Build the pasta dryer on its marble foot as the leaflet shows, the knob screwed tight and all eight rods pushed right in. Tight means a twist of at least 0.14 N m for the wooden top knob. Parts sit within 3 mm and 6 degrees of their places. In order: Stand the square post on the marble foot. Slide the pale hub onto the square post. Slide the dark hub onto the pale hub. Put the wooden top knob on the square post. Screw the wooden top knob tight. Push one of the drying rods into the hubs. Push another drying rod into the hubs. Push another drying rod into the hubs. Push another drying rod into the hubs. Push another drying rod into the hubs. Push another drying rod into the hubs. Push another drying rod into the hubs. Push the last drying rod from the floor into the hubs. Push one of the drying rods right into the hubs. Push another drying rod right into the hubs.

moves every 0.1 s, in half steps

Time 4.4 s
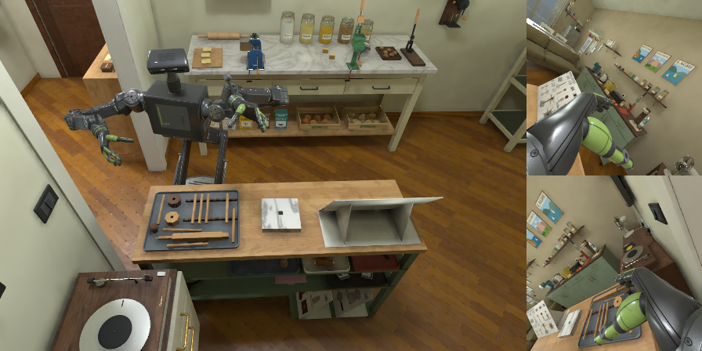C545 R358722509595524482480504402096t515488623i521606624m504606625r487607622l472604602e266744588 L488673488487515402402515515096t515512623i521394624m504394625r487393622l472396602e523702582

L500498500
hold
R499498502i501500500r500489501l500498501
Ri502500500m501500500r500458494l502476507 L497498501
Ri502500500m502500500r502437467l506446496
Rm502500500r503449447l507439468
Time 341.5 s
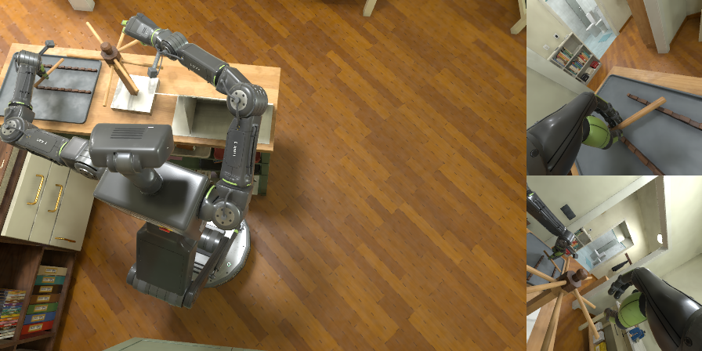C572 R401740446464577553421445527024t515527625i524567626m507566625r490540566l479539560e495709367 L277820459500600500583500444007t515466625i524443626m506443625r490459560l479460554e307767368

R505496493 L505494493
L505494491
L503494492
R503498497
hold
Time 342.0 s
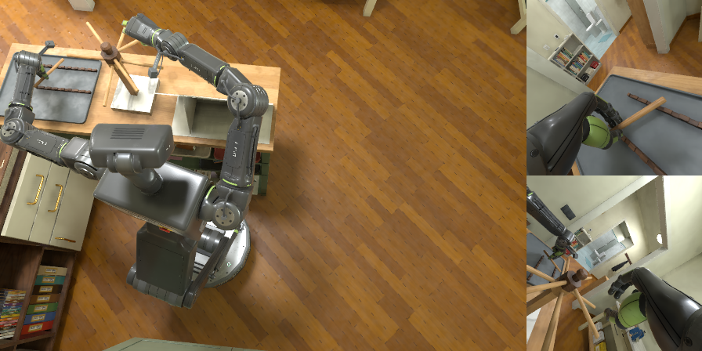C572 R401740446464577553421445527024t515527625i524567626m507566625r490540566l479539560e496709367 L277819458500600500583500444007t515466625i524443626m506443625r490459560l479460554e307767367

hold
L503498497
L505502498
L506506496
L506506496
L506506496
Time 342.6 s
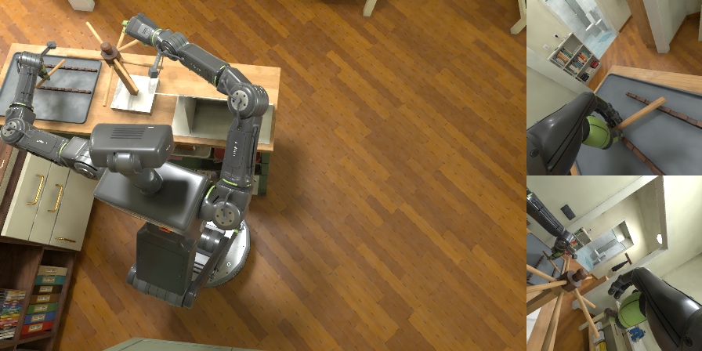C572 R401740446464577553421445527024t515527625i524567626m507566625r490540566l479539560e496709367 L278821458500600500583500444007t515466625i524443626m506443625r490459560l479460554e307768367

L505506498501500498500
L505506498
L506506496500500500500
L508508496
L508508496
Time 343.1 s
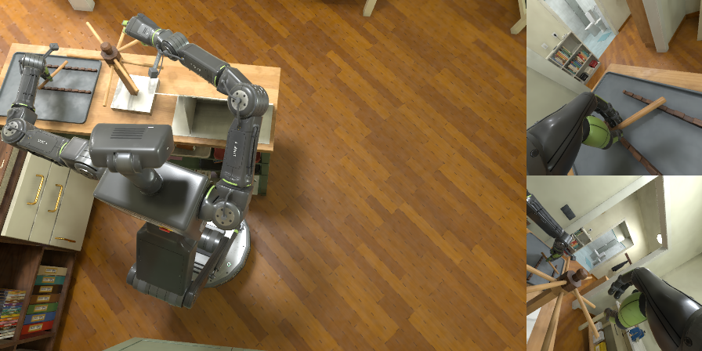C572 R401740446464577553421445527024t515527625i524567626m507566625r490540566l479539560e496709367 L279824458500600500583500444007t515466625i524443626m506443625r490459560l479460554e307768367

L506506496
L506506496
L505506498
L505506498
L505506498
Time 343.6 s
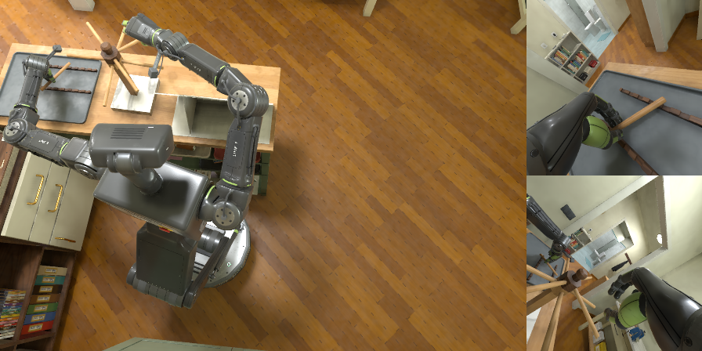C572 R401740446464577553421445527024t515527625i524567626m507566625r490540566l479539560e496709367 L280827459500600500583500444007t515466625i524443626m506443625r490459560l479460554e307770368

L505506498
L506506496
L506506496
L506504496
L503502497
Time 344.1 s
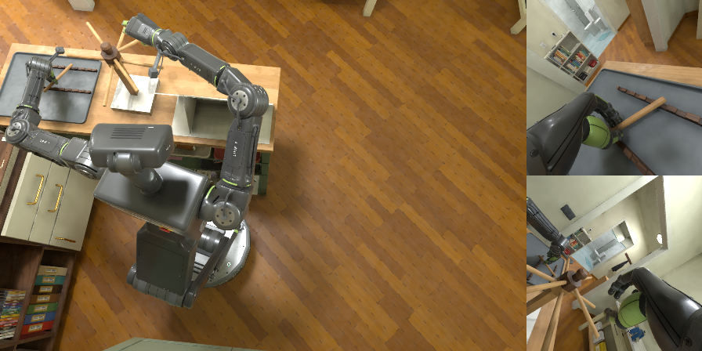C572 R401740446464577553421445527024t515527625i524567626m507566625r490540566l479539560e496709367 L282829459500600500583500444007t515466625i524443626m506443625r490459560l479460554e308771368

L501502496
hold
L501500496
L501500496
L501500496
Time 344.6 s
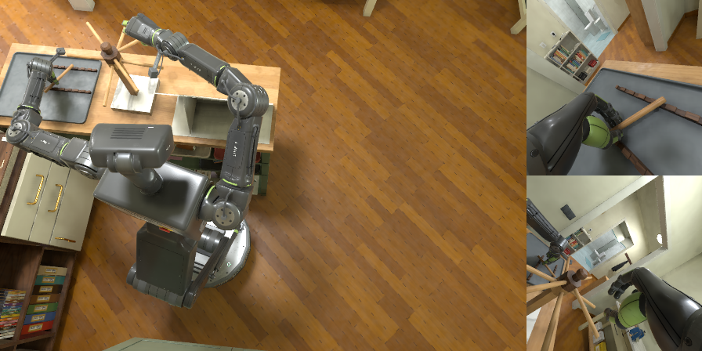C572 R401740446464577553421445527024t515527625i524567626m507566625r490540566l479539560e496709367 L282830459500600500583500444007t515466625i524443626m506443625r490459560l479460554e308772368

L501500496
L501500496
L501500496
hold
L501496496
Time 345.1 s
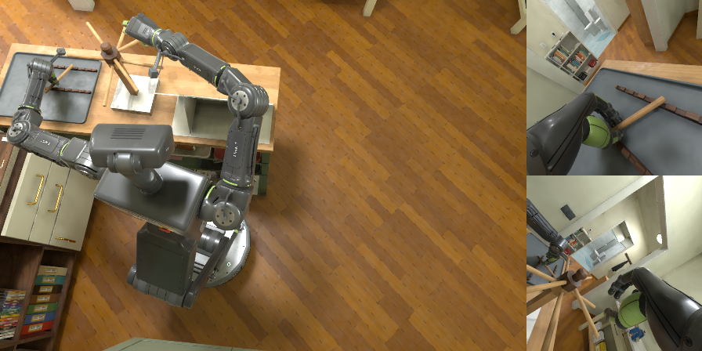C572 R402740446464577553421445527024t515527625i524567626m507566625r490540566l479539560e496709367 L282831459500600500583500444007t515466625i524443626m506443625r490459560l479460554e308772368

hold
hold
hold
hold
hold
Lt500496499i500502500m500501500
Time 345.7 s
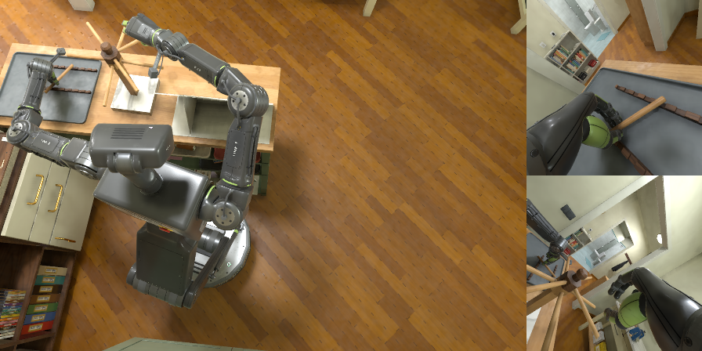C572 R401740446464577553421445527024t515527625i524567626m507566625r490540566l479539560e496709367 L282831459500600500583500444007t515466625i524443626m506443625r490459560l479460554e308772368

Lt500499500i500501500m500501500
Lt500502500i500498500m500498500
Lt500504500i500496500m500496500
Lt500505500i500491500m500494500r500500501l500500501
Lt500503499i500494499r500500502l500500502
